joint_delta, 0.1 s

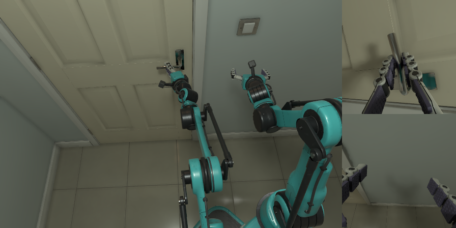R joints 37 20 150 -22 34 26, 475 -584 1074, 53 -67 -53, -78 -62 0, 116. L joints -41 72 121 -43 23 130, 796 -395 1023, 87 -40 -29, 23 -21 95, 15. Torso joints 215. Camera 184 136 1990, 38 -32 -87, -73 -69 -7

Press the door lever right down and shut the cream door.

R500500500500500500501 L499504504491498499539
